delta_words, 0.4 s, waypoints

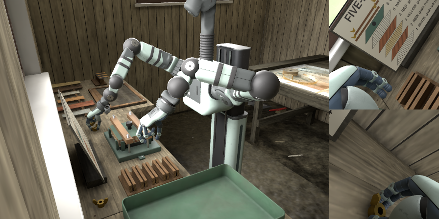R -374 595 1152, 0 100 0, -100 0 0, 15, tips 13 26 104, 21 53 106, 6 55 105, -9 34 53. L -59 433 753, 1 100 1, 96 -1 27, 32, tips 13 -17 104, 20 -62 105, 5 -62 105, -8 -34 55. Base. Camera 611, -1 40 92, 100 3 0

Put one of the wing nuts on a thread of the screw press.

R right 5 up 69 near 7 ccw 1 close 14t501511497i499493498m500495498r500500497 L right 0 close 1t500500500i499501500m500500500r500500500 B500500500
